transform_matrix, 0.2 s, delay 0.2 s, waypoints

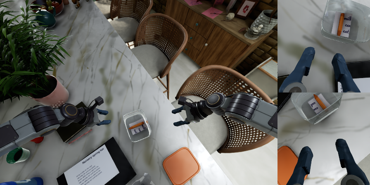R 379 -184 165, 5 58 -82, 100 -8 0, 40. L 411 131 146, 17 -55 -82, -95 -30 0, 30. Base. Camera 226 -5 680, 49 -4 -87, -8 -100 0
right matrix: 0.066 0.997 0.048 0.379 0.814 -0.081 0.576 -0.184 0.578 0.001 -0.816 0.165; gripper: 0.040
left matrix: 0.247 -0.953 0.173 0.411 -0.778 -0.302 -0.551 0.131 0.577 0.002 -0.817 0.146; gripper: 0.030
base: 0.000 0.000 0.000

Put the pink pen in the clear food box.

right matrix: 0.065 0.997 0.048 0.379 0.813 -0.081 0.576 -0.184 0.578 0.002 -0.816 0.165
left matrix: 0.248 -0.953 0.172 0.412 -0.779 -0.302 -0.550 0.130 0.576 0.002 -0.817 0.146
base: 0.004 -0.103 0.168
